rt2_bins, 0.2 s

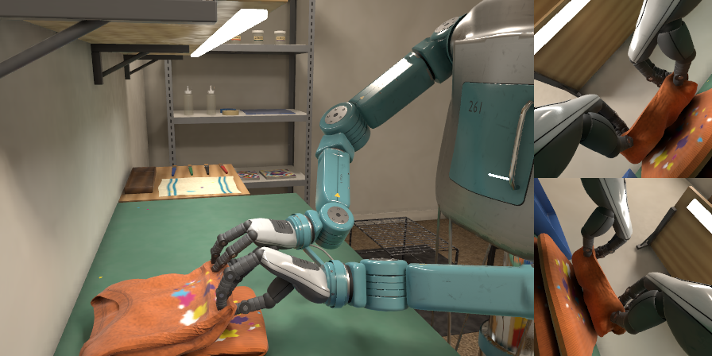R 593 -22 94, 83 -5 -56, 52 45 73, 0, tips 19 40 123, 24 57 127, 3 52 125. L 594 110 95, 83 1 -56, -56 17 -81, 2, tips 14 -39 123, 18 -56 126, 3 -55 125. Base. Camera 643 661 414, -18 -95 -24, -98 18 0

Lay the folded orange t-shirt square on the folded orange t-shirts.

0 125 128 125 128 128 128 255 128 128 128 128 128 128 128 128 128 125 128 125 128 128 128 255 128 128 128 128 128 128 128 128 128 128 128 128
